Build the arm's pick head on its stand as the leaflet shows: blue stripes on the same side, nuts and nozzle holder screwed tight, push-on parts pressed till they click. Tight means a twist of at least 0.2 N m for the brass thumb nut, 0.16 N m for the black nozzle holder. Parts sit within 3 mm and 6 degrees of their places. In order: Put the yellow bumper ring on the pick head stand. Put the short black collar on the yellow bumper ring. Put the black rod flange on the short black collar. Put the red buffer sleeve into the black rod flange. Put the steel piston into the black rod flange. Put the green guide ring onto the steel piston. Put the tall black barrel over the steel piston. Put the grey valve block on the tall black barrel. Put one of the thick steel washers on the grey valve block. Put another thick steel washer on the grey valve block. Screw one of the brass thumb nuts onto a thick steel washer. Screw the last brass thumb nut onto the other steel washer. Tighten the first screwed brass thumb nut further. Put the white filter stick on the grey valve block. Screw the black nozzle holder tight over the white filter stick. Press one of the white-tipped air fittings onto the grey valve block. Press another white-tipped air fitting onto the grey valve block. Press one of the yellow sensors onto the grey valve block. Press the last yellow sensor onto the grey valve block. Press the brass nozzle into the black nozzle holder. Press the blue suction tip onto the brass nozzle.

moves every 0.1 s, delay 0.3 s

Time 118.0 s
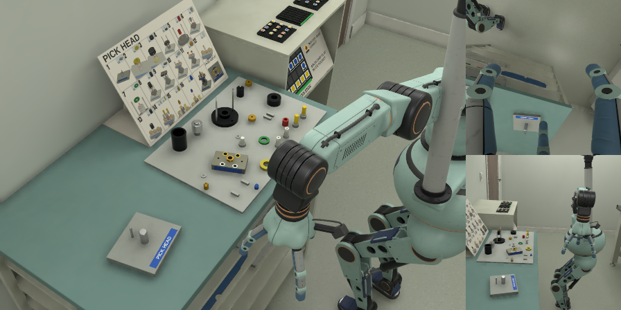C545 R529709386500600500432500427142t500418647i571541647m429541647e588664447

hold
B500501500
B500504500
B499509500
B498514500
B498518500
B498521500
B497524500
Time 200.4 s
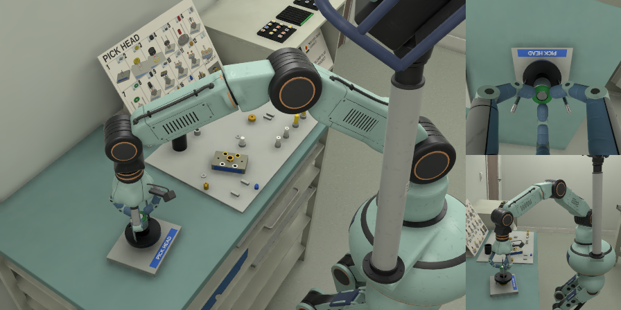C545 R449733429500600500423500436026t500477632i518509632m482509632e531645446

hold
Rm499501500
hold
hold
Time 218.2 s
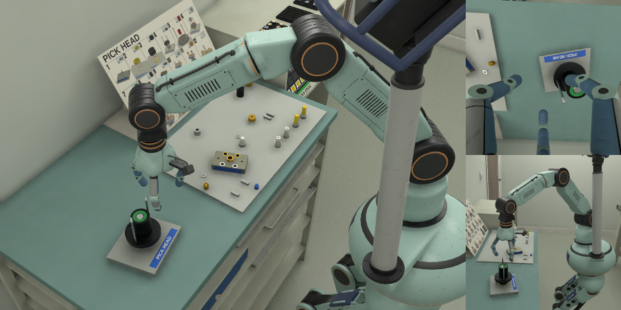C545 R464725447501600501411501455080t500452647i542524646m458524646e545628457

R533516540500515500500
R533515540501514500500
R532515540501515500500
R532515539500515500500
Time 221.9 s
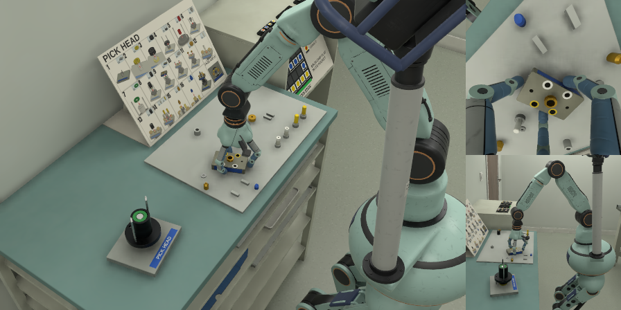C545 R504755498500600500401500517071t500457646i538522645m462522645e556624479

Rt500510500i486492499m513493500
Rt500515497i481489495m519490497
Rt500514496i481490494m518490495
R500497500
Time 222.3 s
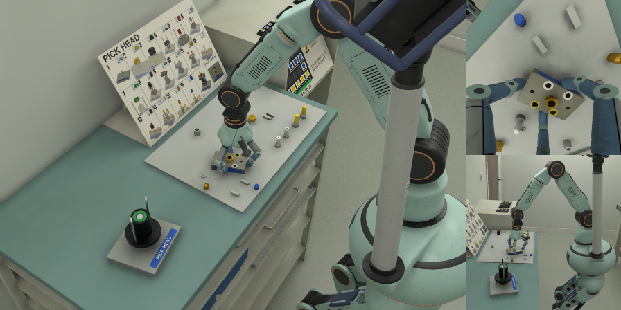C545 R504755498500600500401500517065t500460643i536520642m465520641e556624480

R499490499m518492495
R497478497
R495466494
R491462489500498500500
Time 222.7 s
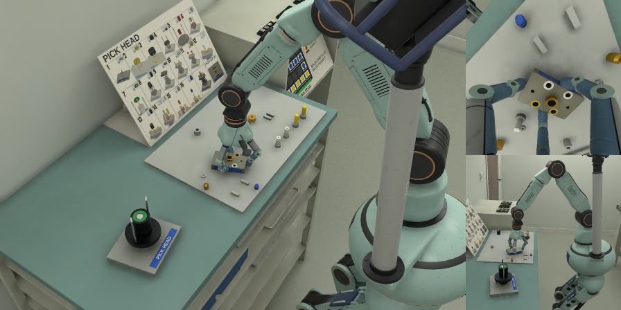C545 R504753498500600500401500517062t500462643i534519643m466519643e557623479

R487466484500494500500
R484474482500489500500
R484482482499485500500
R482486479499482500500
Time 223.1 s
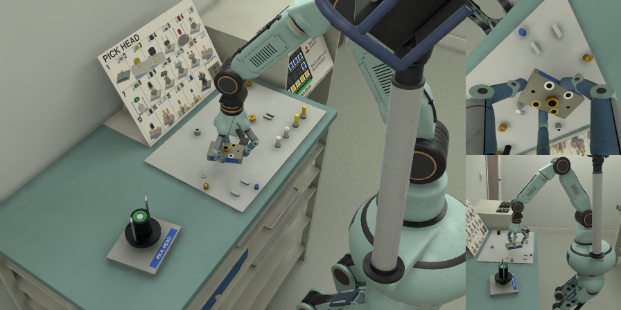C545 R500738493500600501401500513061t500462643i534519643m466519643e563618474

R479487474500481500500
R476486470500481500500i481492494m519491494
R475485469500481500500
R475486470500481500500
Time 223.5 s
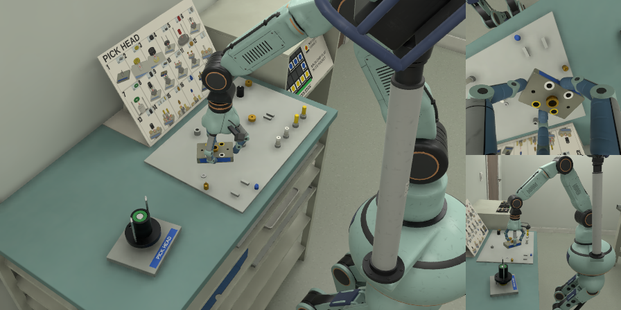C545 R492732484500600500401500488061t500463643i534519643m466519643e562617470

R474485470499481501500
R474486470499481501500
R475486470500481500500
R475485470500481500500
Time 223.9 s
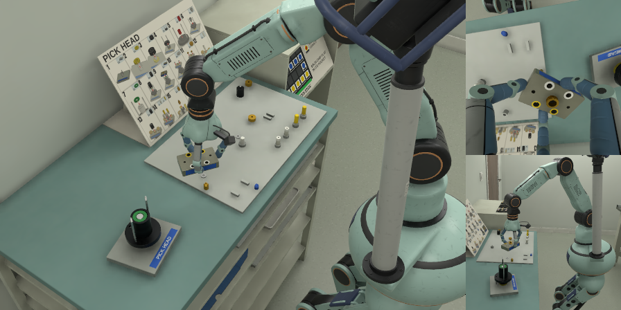C545 R483726472501600501407501463061t500463643i534519643m466519643e558619467

R474485469499481501500
R475486470499482501500i480493494m520492494
R474485469500482500500
R475486470500482500500
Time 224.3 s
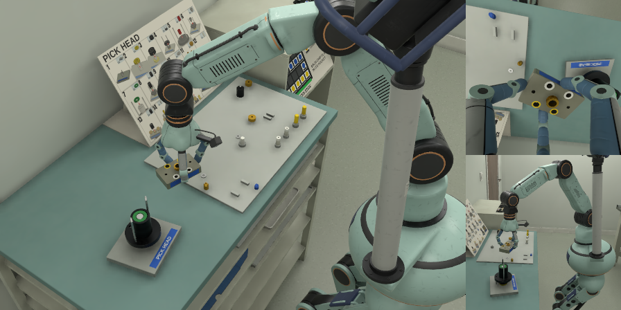C545 R470719457501600501424501435061t500463643i534519643m466519643e551623460

R474486469499481501500
R477487473499481501500
R482490478500482500500
R485498482500485500500
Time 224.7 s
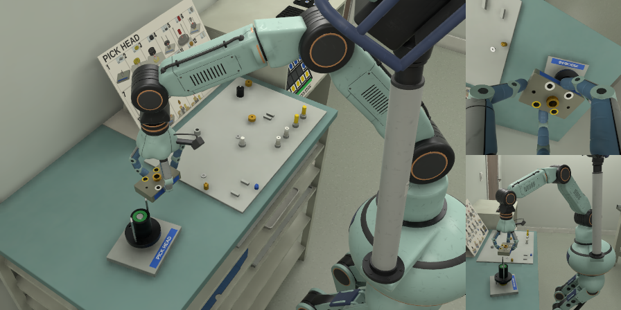C545 R459713443501600501445501417061t500463643i534520643m466520644e543630454

R485508483499491501500
R488513486499496501500
R494514493t500510497m521493493
R499511498
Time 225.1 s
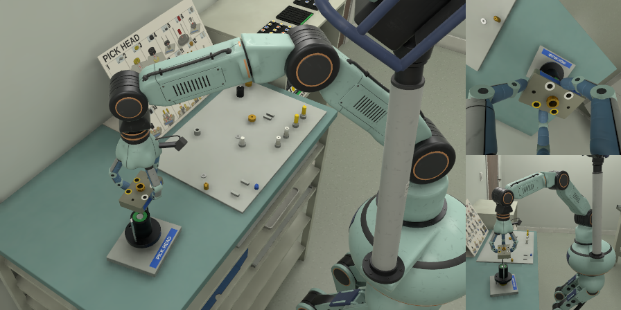C545 R452713434501600500464501407061t500463643i534520643m466520644e537637449

R501507501
R500503501
hold
hold
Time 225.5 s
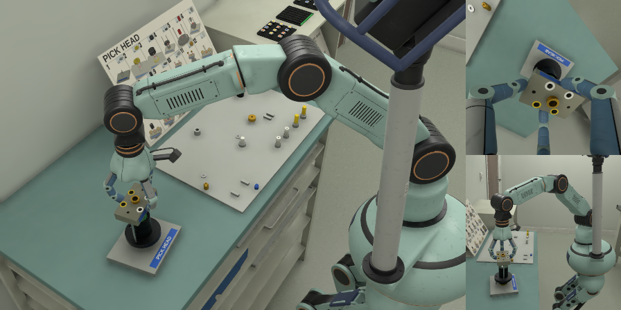C545 R450718432500600500465500406061t500463643i534520643m466520643e535639448

hold
Ri479493493
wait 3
R501500501498500501500
R502501503497499502500
R502501503
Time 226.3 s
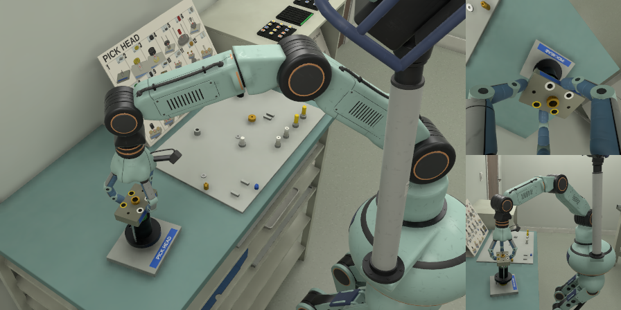C545 R450718432500600500465500406061t500463643i534520643m466520643e535639448

R501501501
R500503499
R500505499
R500504500
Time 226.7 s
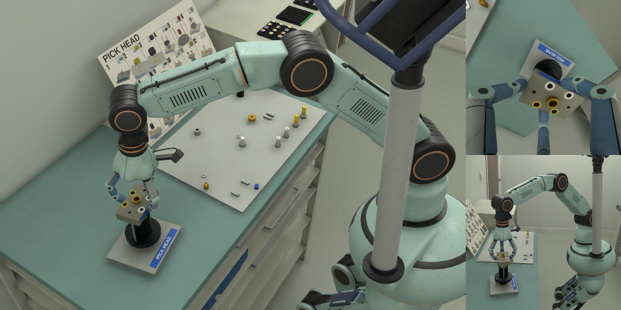C545 R451719433498600498466497406061t500463643i534520643m466520643e536638449

R500502501
R500501500
R500502500
hold
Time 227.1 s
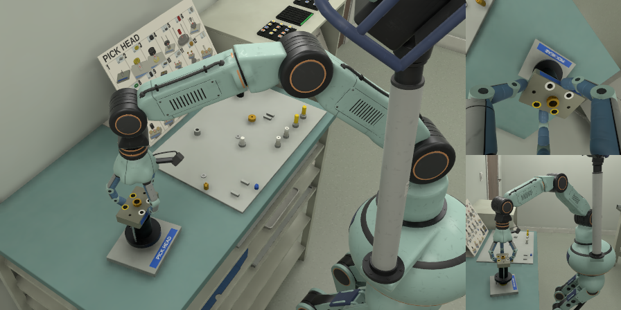C545 R451721433498600498466497406061t500463643i534520643m466520643e536638449

R501501500
R500500500
hold
R500499500t500509498i478494493m522493493
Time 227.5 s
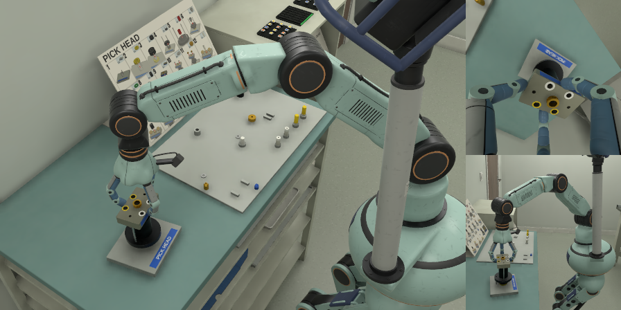C545 R451722433499600498466497406061t500463643i534520643m466520643e535638449

R501499499
hold
R500499500i479494493m521494493
hold
R501500501
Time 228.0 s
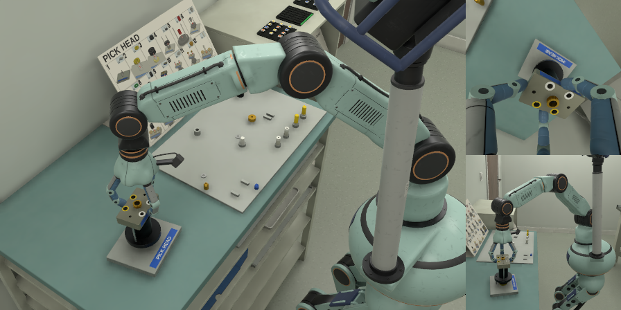C545 R451722433498600498466497406061t500463643i534520643m466520644e535638449

hold
R500500500
hold
hold
hold
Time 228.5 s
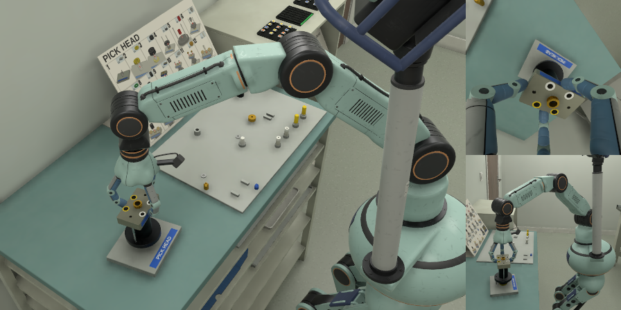C545 R451722433498600498466497406061t500464643i534521643m466521643e536638449

R500503500
R500507500
R500508500
R501507500
R501504500
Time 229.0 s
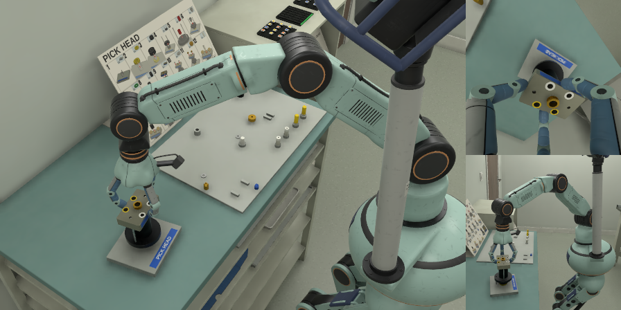C545 R451724433498600498466497406061t500464643i534521643m466521643e535639449

R500502501
hold
R500500500
Rt500507498m522494493
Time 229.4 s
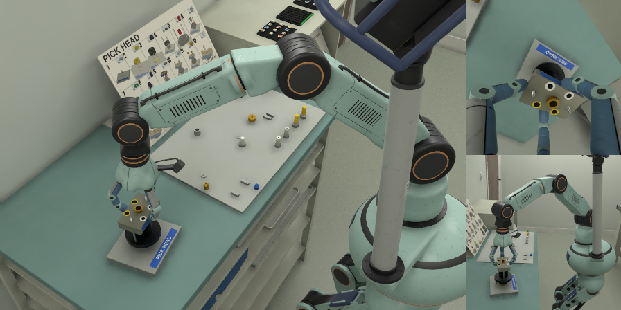C545 R451726433498600498466497406061t500464643i534521643m466521643e535639449

hold
R500500500501500500500t500505499i484495496m516494496
Rt500502500i494498499m506498499
Rt500499501i501501501m499500501
Rt500497503i502502503m497502503
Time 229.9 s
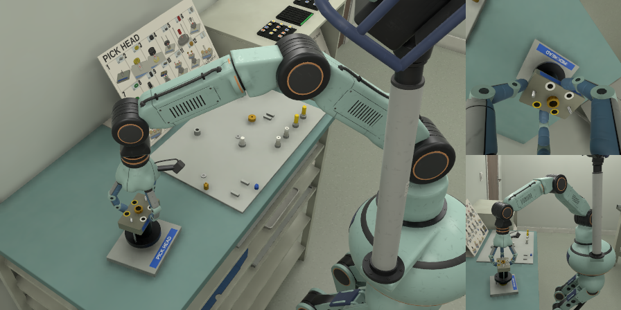C545 R451727433498600498466498406062t500464643i534521643m466521643e535639449

Rt500496503i503502503m497502503
hold
Rt500498501
Rt500497500i501500500m499500500
Rt500496500i502500500
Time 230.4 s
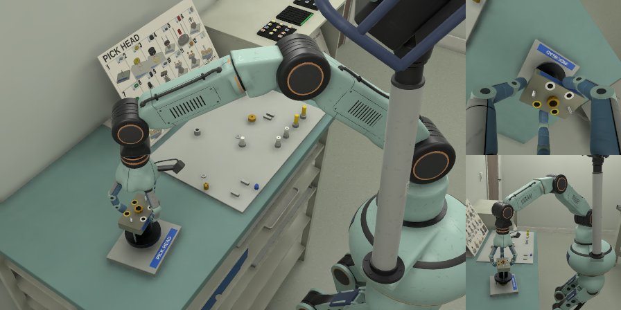C545 R451727433498600498466498406069t500460646i537523646m462523646e535639449

Rm499500500
Rt500498500m499500500
hold
R500499500t500499500
R500495500
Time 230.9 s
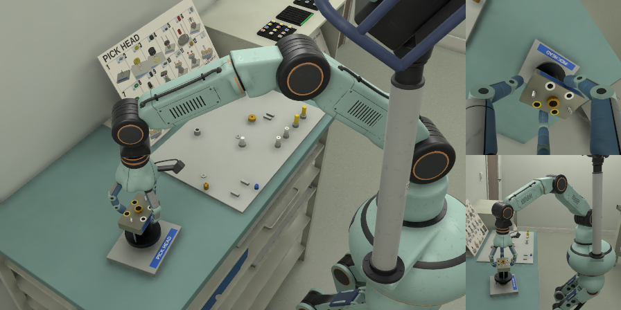C545 R451727433498600498466498406075t500455647i540523647m461523647e535639449

R500490500
R500486500
R500485500
R500488500
R500491500
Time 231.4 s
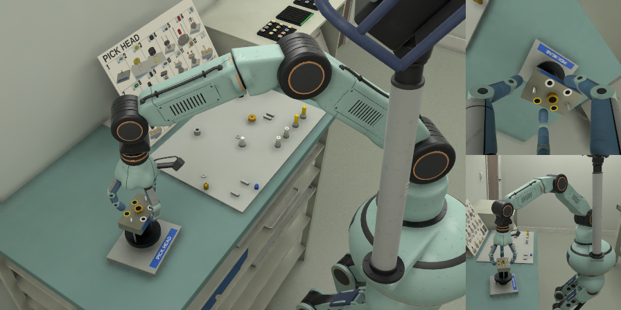C545 R451724433498600498466498406076t500454647i540523647m460523647e535639449

R500494500
R500497500
R500499500
hold
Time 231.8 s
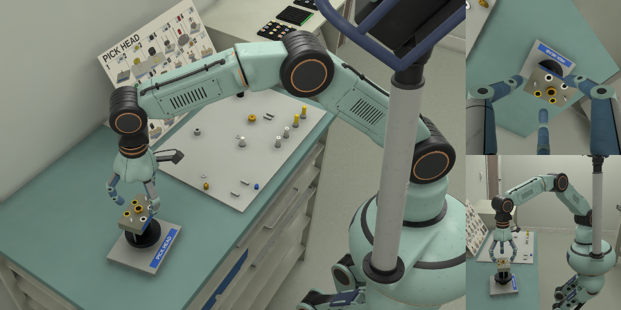C545 R451719433498600498466498406076t500454647i540523647m460523647e536637449

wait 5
R500492500t500508494i490494488m510494488
R501486502t500512489
R509494514500499500500t500513487i489494488m510494488
R517506528500498500500t500510492i490494495m509494495
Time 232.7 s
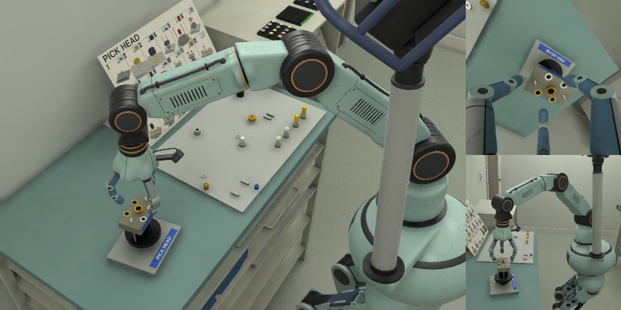C545 R451719433498600499466498406076t500454647i540523647m460523647e536637449

R522514537500498499500i490494498m510494498
R524519540t500504499i495497499m505497499
R526522543501498499500t500503499i495497499m505497499
R526522543t500506500i497498500
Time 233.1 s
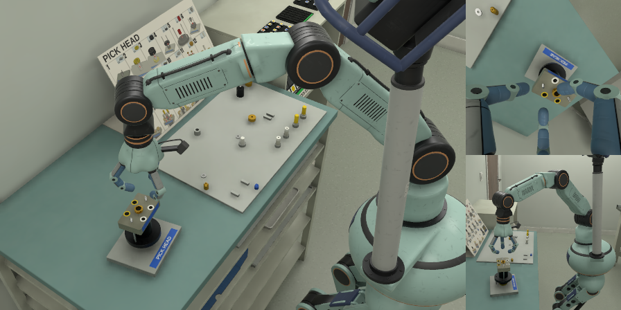C545 R454717439498600498468498405045t500469634i526515633m474515633e540633453

R525521542501498500500t500503500i499500500m501500500
R525521542501498500500t500504498i497499498m503499498
R525521542501498499500t500503500i499500500m501500500
R526523543501498499500t500502499i496497498m504498498
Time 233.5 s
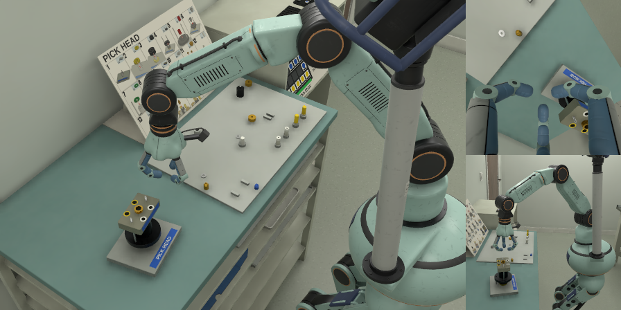C545 R465726458499600499470499405030t500475633i519511632m481511632e546628461

R523525539501498499500t500505497i491494495m509495495
R520527533t500501500i498499500m501499500
R513531521501499500500t500499502i504502503m496502503
R507533511
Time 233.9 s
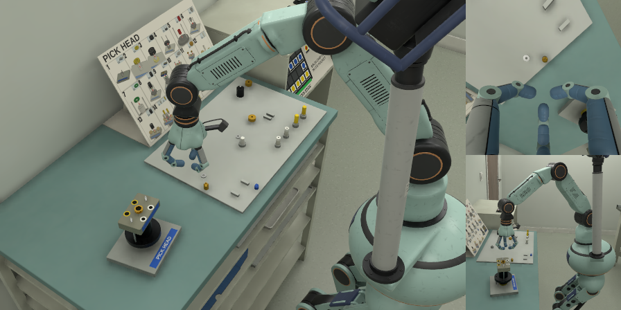C545 R476736477500600499473499404024t500479632i517510632m483510631e550626469

R502527504m497502502
R500518500
R500510499
R501506500
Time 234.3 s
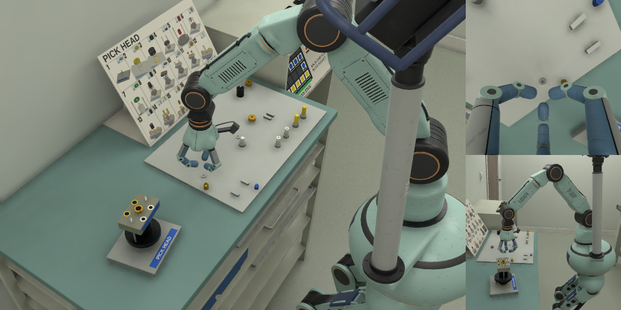C545 R482749487500600500475500403023t500480632i516509632m483510632e548629474

R500502500
hold
hold
R500500500
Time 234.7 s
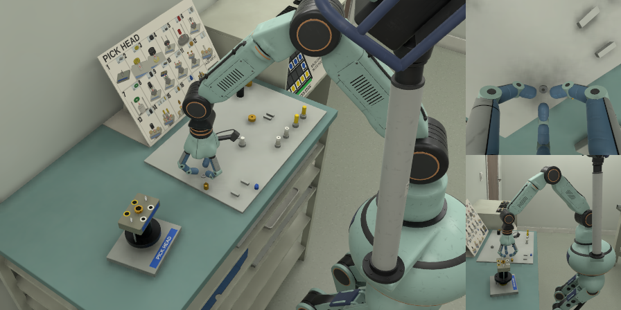C545 R482754487500600500475500403025t500479633i518510633m482510633e545631475

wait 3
R500504500
R500508500
R500509500
R500508500
R501506500
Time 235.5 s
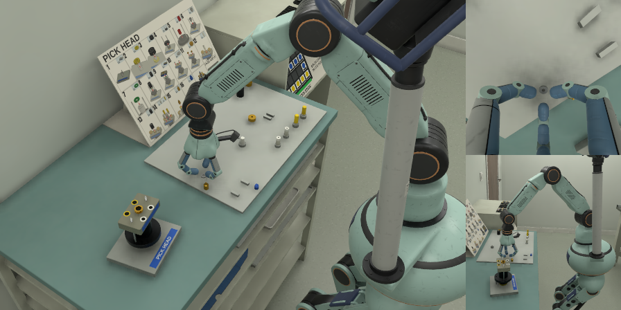C545 R482756487500600500475500403025t500479633i518510633m482510633e544632475

R500504500
hold
hold
Rt500506500i495498500m504497500
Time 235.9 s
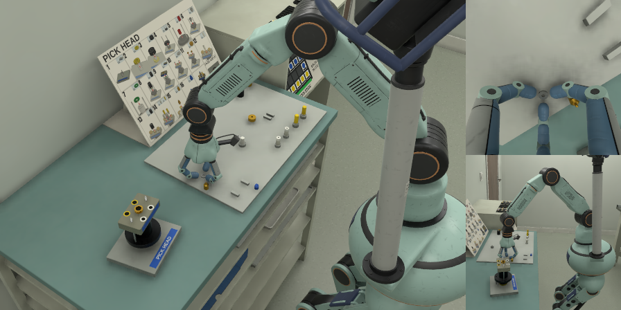C545 R482759487500600500475500403025t500479633i518510633m482510633e543634475

hold
Rt500505500i495498500m504497500
Rt500504500i495497500m505498500
Rt500504500i496497500m505498500
Rt500504500i495497500m505498500
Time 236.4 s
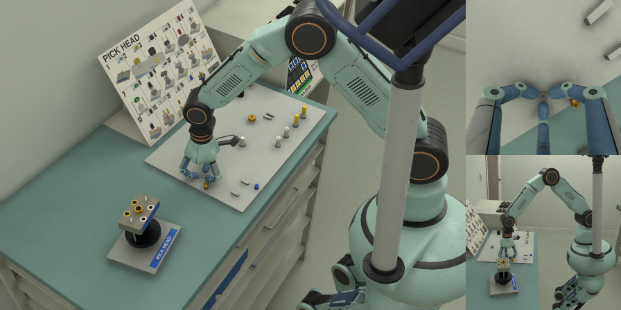C545 R482759487500600500475500403016t500485633i514508633m486508633e543634475

Rt500500499i499499499m501499499
Rt500502497i496497496m503498496
R500500500t500503497i495497495m504497496
R500494500
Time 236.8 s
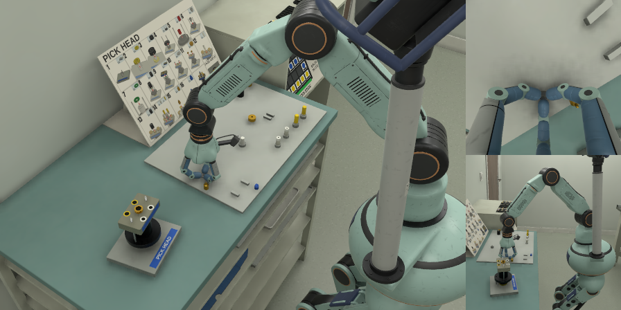C545 R482759487500600500475500403010t500487633i511507634m489507633e543634475

R500486499t500504498i494497496m505497497
R497476495t500505497i494496496m506497496
R493470489i493496495m507496496
R487469478500501499500
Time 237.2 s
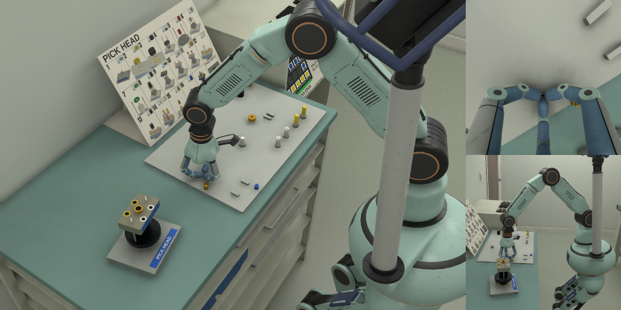C545 R482757487500600500475500403010t500487632i511507633m489506632e544632475

R481471469500502499500
R477475464500502500500
R476477462499502500500
R477479462499502500500
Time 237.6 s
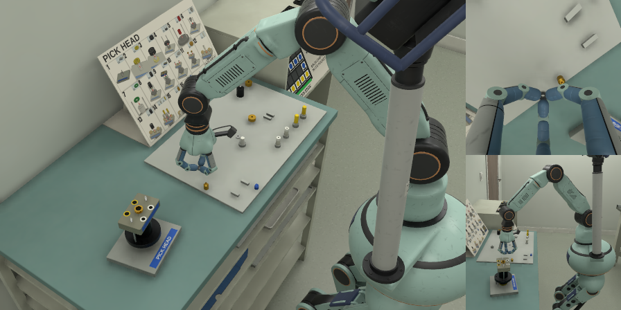C545 R479746482500600501474501403010t500487633i511507633m489506633e547629471

R477479463500502500500
R476477462500502500500
R476478461499503500500
R477479462
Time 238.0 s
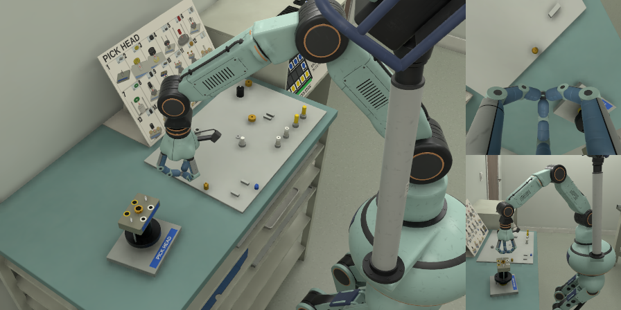C545 R469735466500600500471501404010t500487633i511507633m489506633e545629464

R478480465500502500500
R481482469
R485487475500501500500
R490496485499501501500
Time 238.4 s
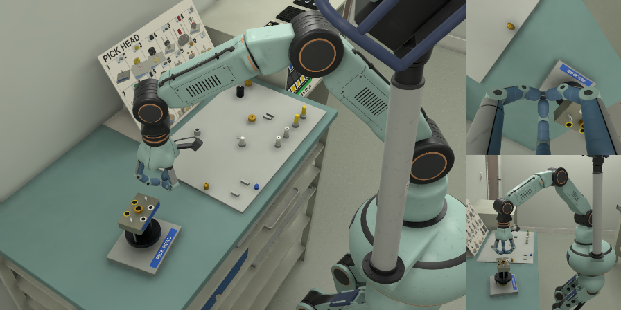C545 R458725447501600501467501405010t500487633i511507633m489506633e539634454

R495503492i493495495m507496494
R498505497
R499504500
R500503501
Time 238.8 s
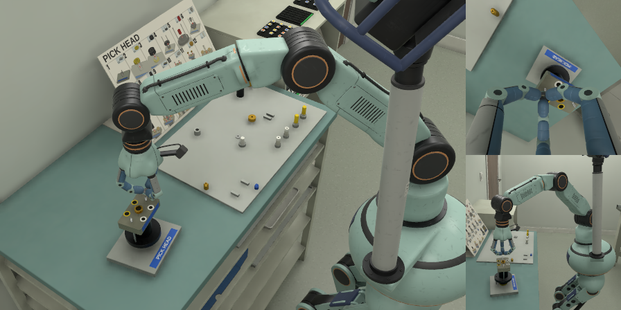C545 R452721437500600500466500406010t500487633i511507633m489506633e536637451

hold
hold
hold
hold
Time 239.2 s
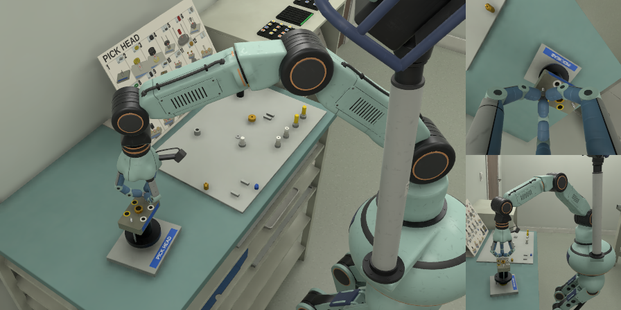C545 R452722437500600500466500406010t500487633i511506633m489506633e536638451

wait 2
R500502499
R500503499
R499504500
R499504500
R500505500
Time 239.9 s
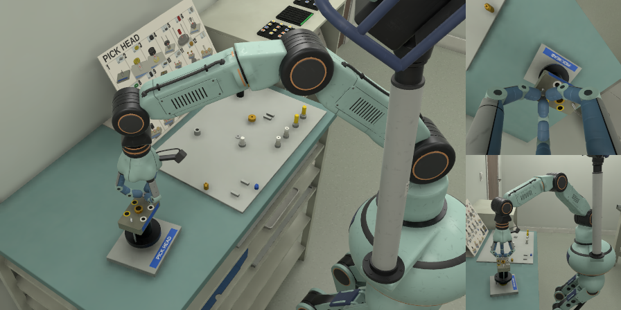C545 R452723437500600500466500406010t500487633i511506633m489506633e536638451

R500506500
R500506500
R500505500
hold
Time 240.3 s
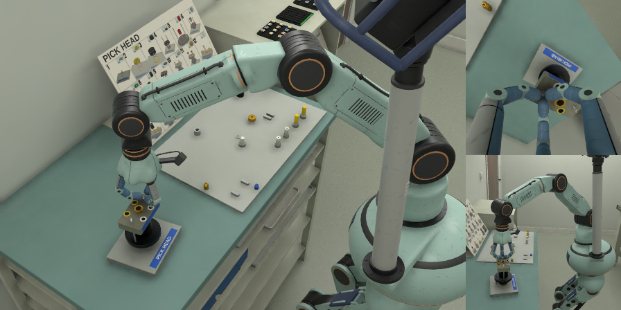C545 R452725437500600500466500406010t500487633i511506633m489506632e535638450

hold
hold
Rt500503499i497497498m504498498
Rt500500499i499500500m501500500
Rt500498500i502501500m498501500
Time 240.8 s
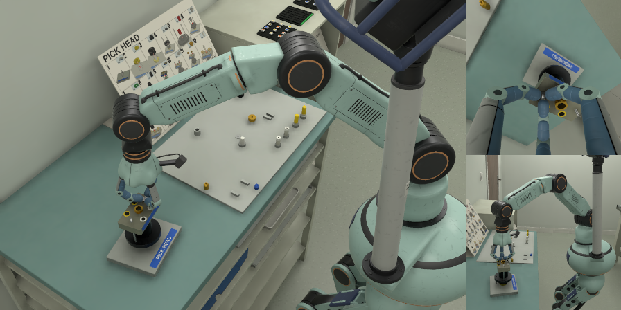C545 R452726437500600500466500406010t500487633i511506633m489506632e535639450

Rt500495500i504502500m496502500
Rt500495500i505503500m494503500
hold
hold
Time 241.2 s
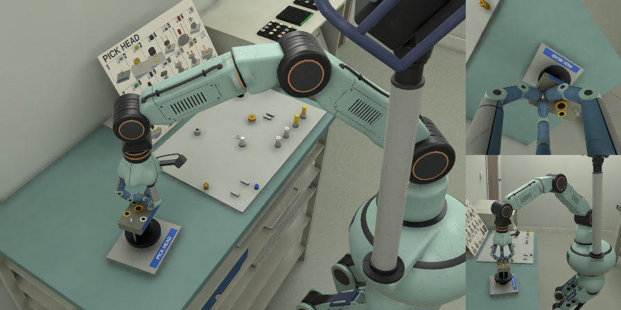C545 R452726437500600500466500406013t500485633i513507633m488507633e535639450

Rm499501500
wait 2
R500493500t500498500i502501500m499501500
R501487502
R507489510500504500500i501501500
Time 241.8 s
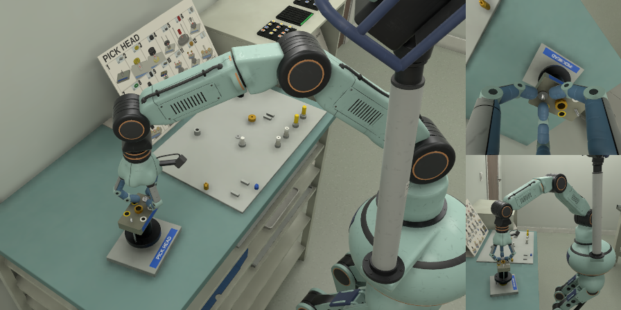C545 R452726437500600500466500406022t500481632i516509633m483510633e535639450

R513496520500508500500
R519505531500512500500
R523511539500515500500
R525513542500516499500
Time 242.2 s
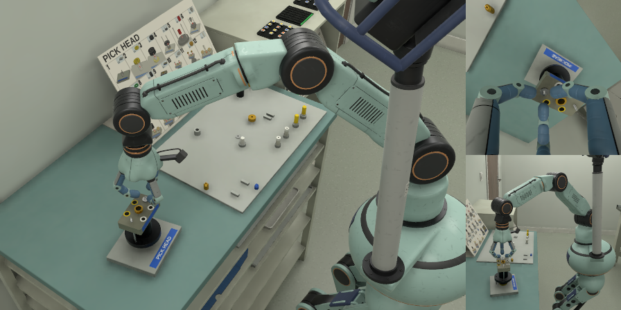C545 R453722439500600500463500407025t500479632i518510633m483510633e537636452

R526513542500516499500
R526513542501517500500
R526513541501517500500
R526513542500516500500
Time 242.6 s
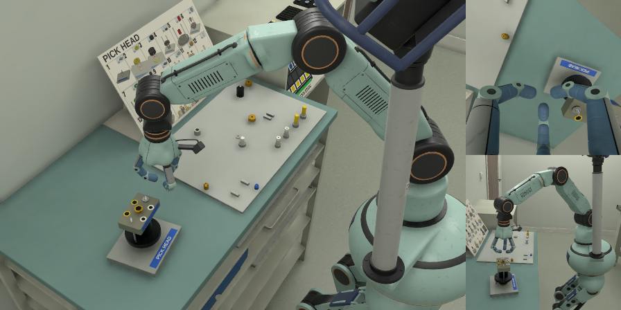C545 R462726454500600500445500416025t500479632i518510633m482510633e543630459

R525513542500516500500
R525513542501516499500
R525513541501516499500
R526513541500516500500
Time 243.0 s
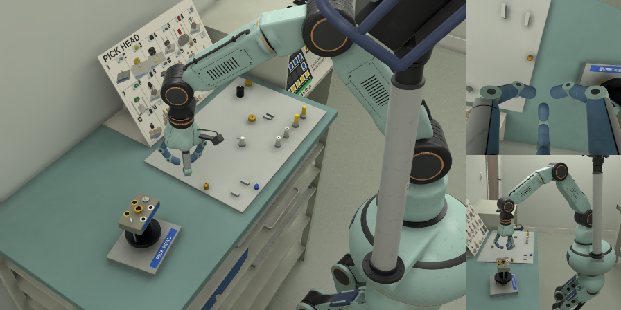C545 R475733475500600500424499435025t500479632i518510633m482510633e551625469

R525513541500516500500
R525513542501516500500
R525513541501516500500
R526513542500517500500
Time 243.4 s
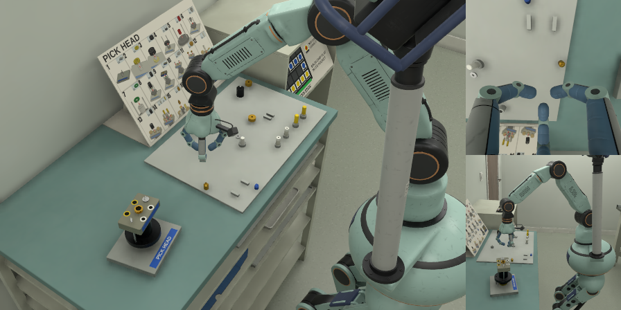C545 R486739494500600500410500456025t500479632i518510633m482510633e555624476

R525513541500516499500
R524513540501516499500
R523513538501516500500
R517512527500511500500
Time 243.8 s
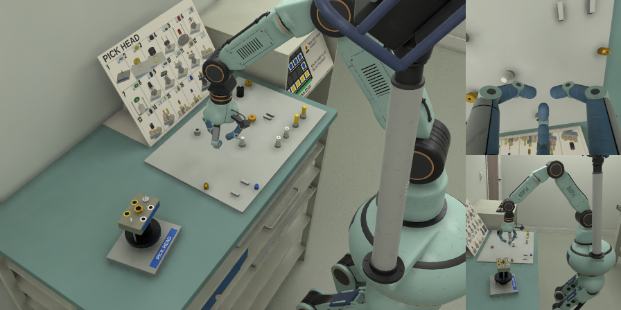C545 R497744512500600499402499479025t500479632i518510633m482510633e557625484

R510511517500506500500
R505511509501503500500
R503512504
R501509501
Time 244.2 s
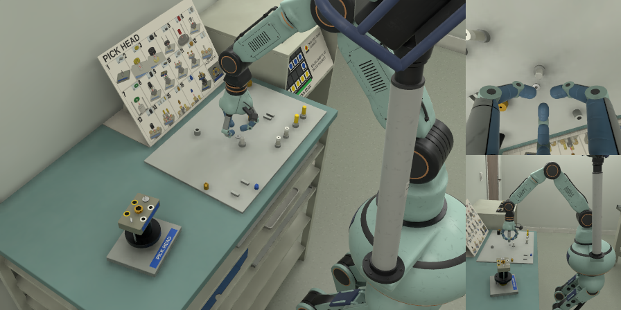C545 R505750526500600499400500498025t500479632i518510633m482510633e558627491

R500505500
hold
hold
hold
